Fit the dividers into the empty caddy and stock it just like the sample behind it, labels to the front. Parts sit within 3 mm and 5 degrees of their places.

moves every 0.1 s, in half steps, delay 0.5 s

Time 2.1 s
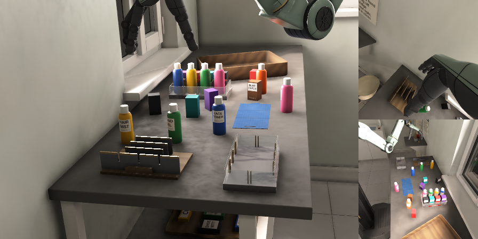C519 R488540489500600500402500518115t519487648i527625649m505626650r484626645e576535523

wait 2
Ri501500500m501500500r500488501
Ri502500500m502500500r500451492
Ri503500500m502500500r502430465
Rm502500500r503442438
Rr503474446
Rr501495471
hold
Ri500499500
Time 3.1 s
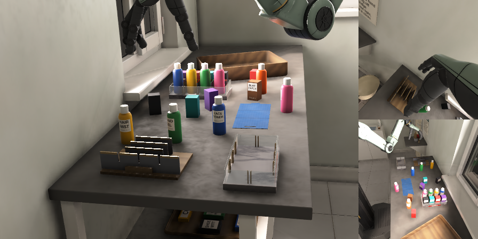C519 R488540489500600500402500518115t519487648i530625649m507626650r484561623e576535523

R494494502500494500500t500504501i500494501m500496500
R482486503500486500500t500507501i500491501m500493500
R472500505500476500500t500510501i500489500m500490500
R466530505500468500500t500510500i500490500m500490500
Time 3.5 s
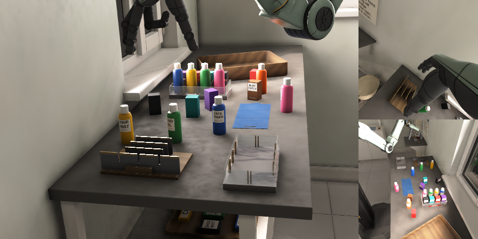C519 R488540489500600500402500518115t519487647i530625649m508626650r487548581e576535523

R470558507498458500500t500510500i500490500m500489500
R476578505498448500500t500510500i500490500m500489500
R484586503498442502500t500510500i500489500m500489500
R488584502498440502500t500511500i500489500m500489500
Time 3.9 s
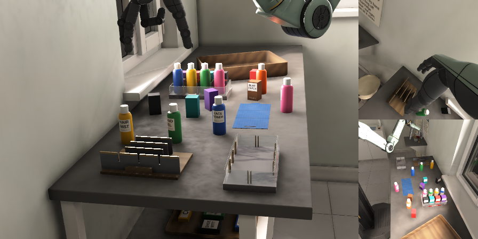C519 R484539489500600500400500507103t520494649i530615650m508619650r487548580e574534525

R492584502498440502500t500511500i500489500m500489500
R494584502498440502500t500510500i500490500m500490500
R496586502498440500500t500510500i500490500m500490500
R496586502498440500500t500509500i500489500m500489500
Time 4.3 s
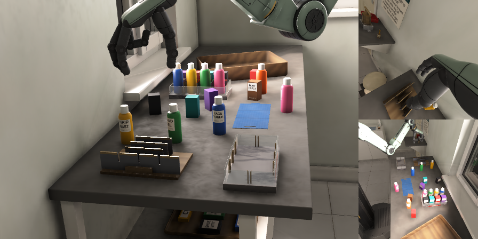C519 R479555490501600501405501469077t520507649i530601650m508604650r487548580e575538533

R498584502498444502500t500510500i500489500m500489500
R498578500498452502500t500510500m500489500
R500572500498458500500t500510500i500494500m500495500
R500560500500468500500t500509500i500496500m500495500
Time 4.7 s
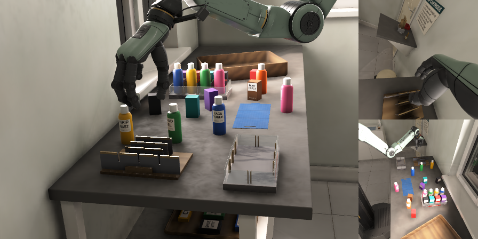C519 R477573490501600501429501430050t520520649i530588650m508591650r487548580e574539540

R500548500500478500500t500504500m500496500
R500528500m500499500
Rt500506498i500496499m500496499r500500498
Rt500502500i501500500m500499500r500500499
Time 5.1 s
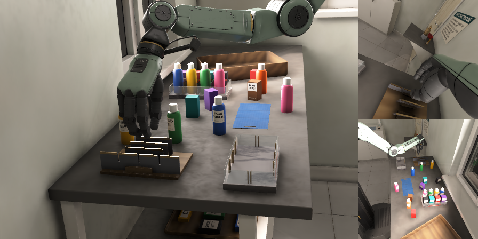C519 R477591490500600500461500408026t520532649i530577650m508578650r487548580e567534542

R502498502t500504499i500498499m500498499
R502500502500498500500t500499501i500502500m501500500r500500501
R500500500i500501500
Rm500501501
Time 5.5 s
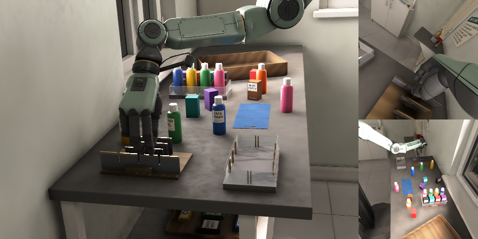C519 R476598490500600500470500405015t520539648i530572650m508574650r487548579e563530541

hold
hold
R498486504
R494478506
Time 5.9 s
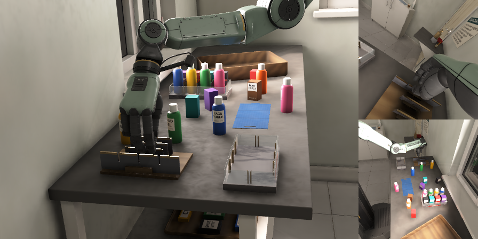C519 R477598491500600500471500404015t520539649i531573650m509573649r487548580e563530541

R494496506500502500500
R498516504
R500516502
hold
R500500500
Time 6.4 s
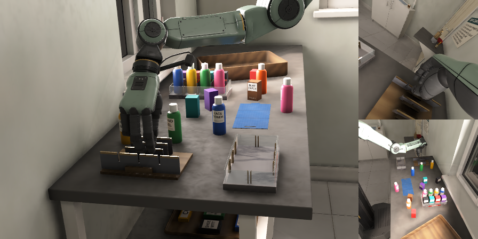C519 R476596491500600500471500404016t520539649i531573650m508574650r487548580e563530542

hold
R500502500
R500508500
R500516500
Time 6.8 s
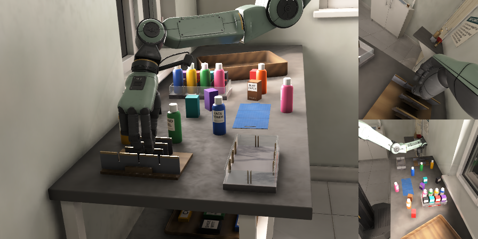C519 R476598492500600500470500405016t520539649i531573650m508574650r487548580e563530542

R500522500
R498526500
R500526500
R502520502
R500510500
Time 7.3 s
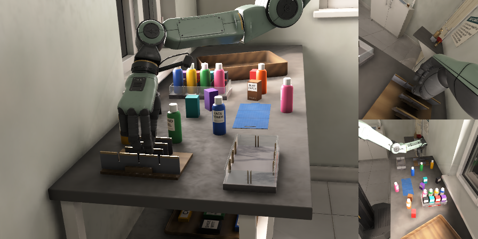C519 R476599492500600500470500405016t520539649i531573650m508574650r487548580e562529542

R500504500
hold
hold
Rt500503500i500499501m500497500
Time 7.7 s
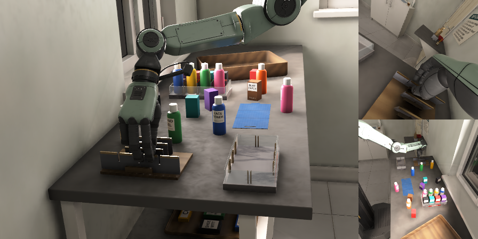C519 R476605492501600500470500405016t520539649i531573650m508574650r487548580e561528541

Rt500506500i500496501m500494500
Ri500495500
Rt500506499i500492499m500494499
Rt500505500i500493500m500494500
Rt500504500i500494500m500495500
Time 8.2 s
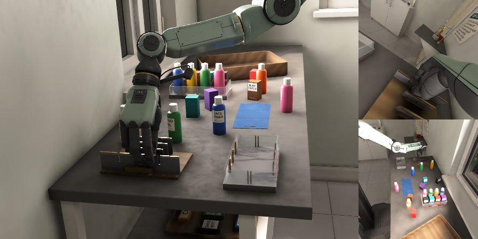C519 R476606492500600500470500405016t520539649i531573650m508574650r487548580e561527541

Rt500501499i500499499m500500499
Rt500505498i499498498m500499498r500500498
Rt501509497i499497498m500497498r500500496
hold
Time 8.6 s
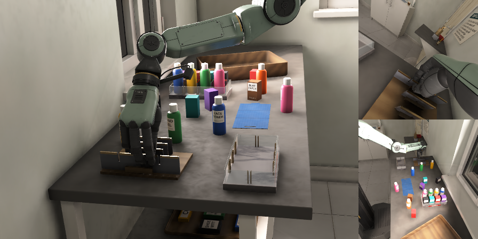C519 R476606492500600500470500405002t520546649i531567650m508567650r487548580e561527541

R500494500i499495498m499496498r500500496
R500474500500502502500m499495498r500500497
R502454500500508500500r500500497
R512452498498514500500i499496499m500496498r500501497
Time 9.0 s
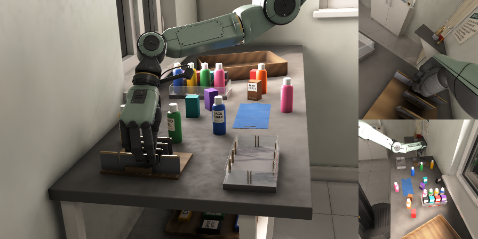C519 R476606492500600500470500405000t520546649i531565650m508566650r487548579e561528541

R520456497498520500500
R526462497500526500500t501508497r500501497
R536470495500530500500
R548480494500532500500r500501497
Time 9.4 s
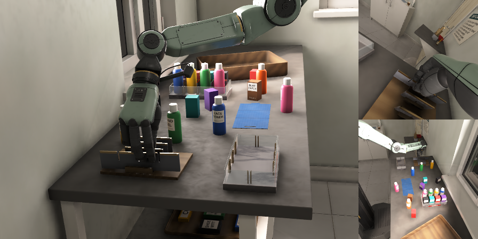C519 R475602492500600500469500405000t520547649i531565650m508565650r487548574e564530542

R556486492500536500500
R564492492498544500500
R572498490498550500500r500502499
R574500489500552500500
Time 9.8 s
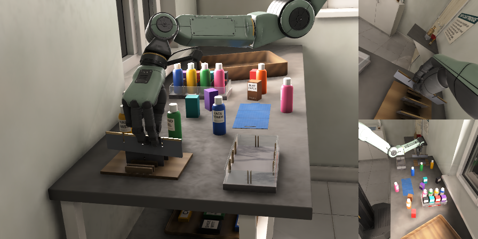C519 R480592491499600499453499412000t520547648i531565650m508565650r487549570e575541543

R574500489500552502500
R574502491500552502500
R574502491500552500500
R574502489500554500500
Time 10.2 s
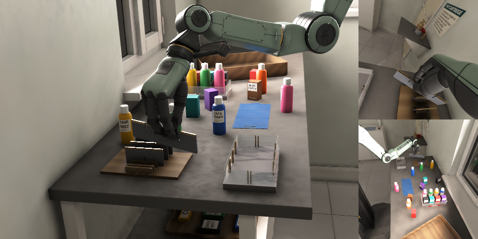C519 R494589490499600498428498431000t520547648i531565650m508565649r487550568e595552544

R577502487500554500500
R579504487502550500500
R578504489502546500500
R566508490502538500500
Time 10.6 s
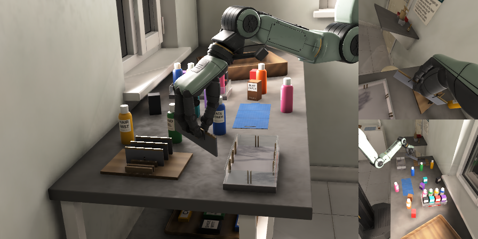C519 R510589488496600498406496466000t520547648i531565650m508565649r487552567e612557545

R544520494502526500500
R522524495502514498500
R508514496
R502504498500500498500
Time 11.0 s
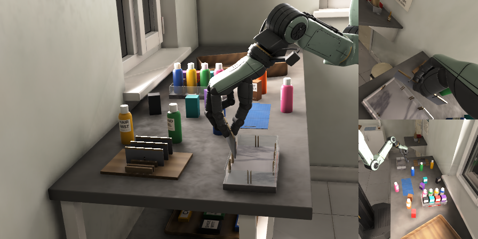C519 R528589485494600499400495505000t520547648i531565650m508565649r487552567e621559546

R500502500500500498500
hold
hold
R500502500500504500500
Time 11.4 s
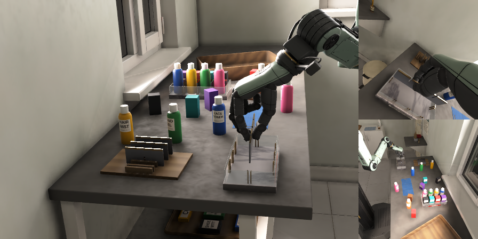C519 R536593484494600501403494522000t520547648i531565650m508565649r487552567e623559546

R500504498502506498500
R500504498506502498500
R500504498506500498500
R500504500504500498500
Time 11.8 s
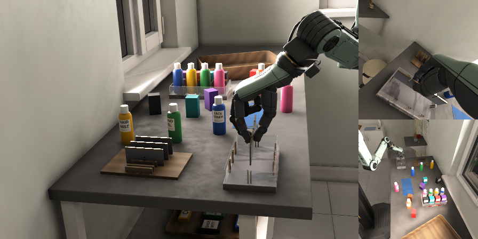C519 R536593484495600501403494523000t520547648i531565650m508565649r487552567e623559545

R500500500
hold
hold
R500502500
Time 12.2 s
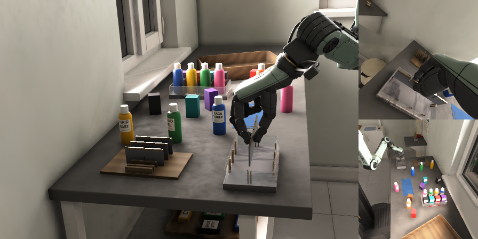C519 R536594484496600504403495525000t520547648i531565650m508565649r487552567e622559543

R498506498502500500500
R498508498504500500500
R500510498
R500510498502500500500
R498506496
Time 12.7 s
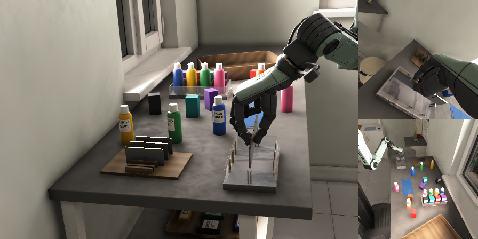C519 R536594484496600505403495525000t520547648i531565650m508565649r487552567e622559543

R498504496
R500504498496500500500
R500506500494500500500
R500508502494500502500
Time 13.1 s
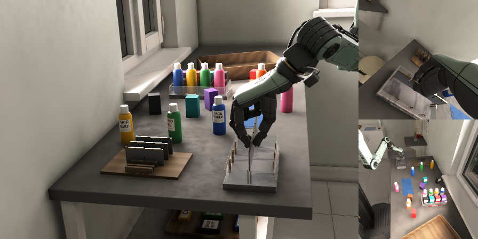C519 R536596484496600507403494525000t520547648i531565650m508565649r487552567e621559542

R502510502494500502500
R502510502494500502500
R500510502
R500510500
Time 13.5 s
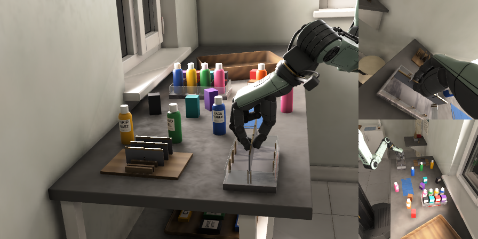C519 R536597484496600506403495525000t519547648i531565650m508565649r487552567e621559543

R500512500
R500512500
R500510500
R500508498
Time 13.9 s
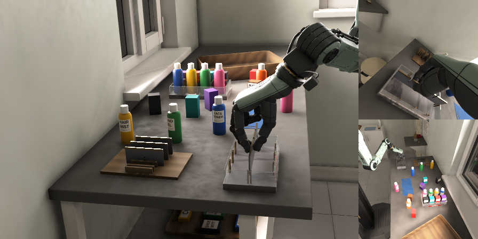C519 R536599484495600502403495525000t520547648i531565650m508565649r487552567e623559545

R500508498
R500508500
R500508500
hold
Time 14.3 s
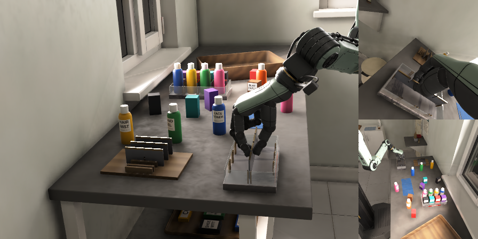C519 R536602484495600502403495525000t520547648i531565650m508565649r487552567e623559546

hold
Rt502506498m499497499
Rt501502500i500499500m500499500
Rt500499500i500501500m501500500
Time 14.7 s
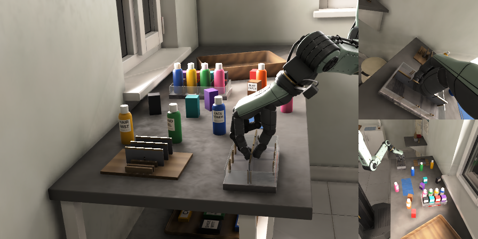C519 R536604484495600502403495525000t520547648i531565650m508565649r487552567e624559546

Rm500501500
Ri500501500
Rt500499500i500501500m500501500
Rt500497500i500503500m500503500
Rt500493500i500507500m500506500r500499503
Rt500494500m500506500r500499506
Rt500497500r500499506
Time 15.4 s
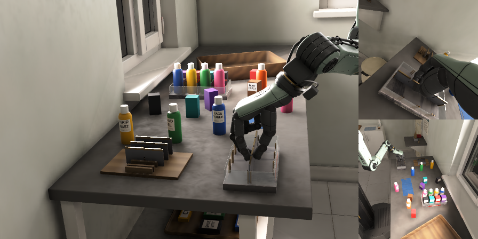C519 R536604484495600502403495525002t520545648i531566650m508566650r487552567e624559546

Rt500499500r500499506
Rr500498505
R500498500r500498505
R500478500
R498456502500498500500
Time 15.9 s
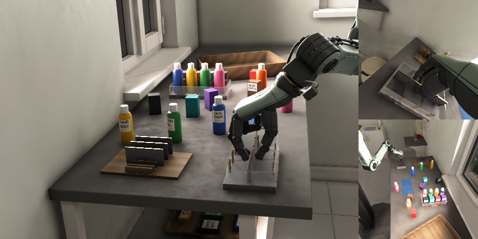C519 R536604484495600502403495525014t519539648i531573650m508572650r487551572e624559546

R484456505500488500500r500500501
R464468511502478498500
R437482518504466498500
R417492523504454498500
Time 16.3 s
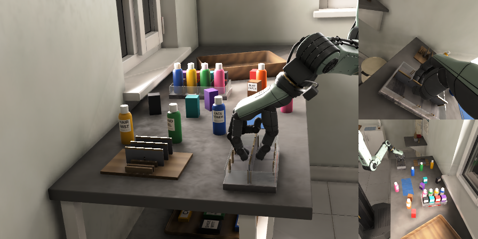C519 R536602484495600502403495525015t519539648i531573650m508573650r487549579e623559546

R415500525502450498500
R419500525502450500500
R425500523504450500500
R427500523504450502500
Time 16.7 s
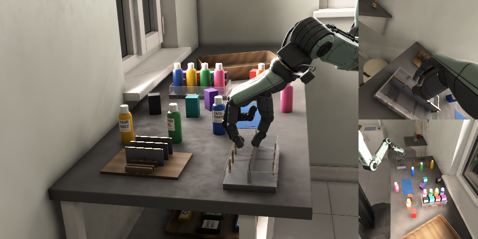C519 R530595486495600502401495513015t519539648i531573650m508573650r487548580e621559545

R427500523504452502500
R429500522504452500500
R427500521502450502500
R427500523502450502500
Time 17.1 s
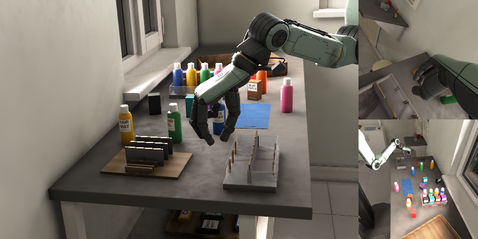C519 R512595491496600503403497474015t519539648i531573650m508573650r487549580e611557545

R425500523504450502500
R423500523504452502500
R431500522502460502500
R441500518500466504500
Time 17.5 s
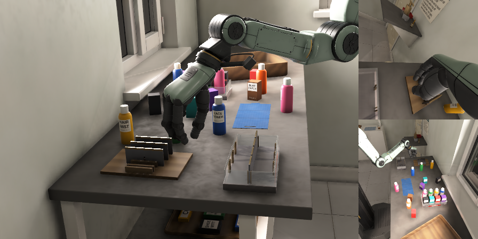C519 R495595495495600505420499440015t519539648i531573650m508573650r487549580e597553545

R445500518502470504500
R455506514502476502500
R468518509500480502500
R482520507500488502500
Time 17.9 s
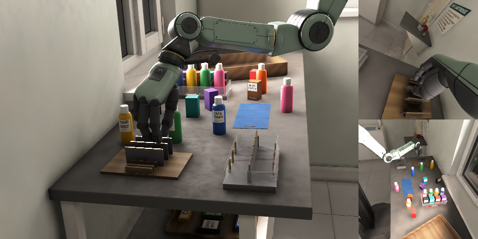C519 R478595500492600505448500415015t519539648i531573650m508573650r487549580e576542546

hold
hold
hold
hold
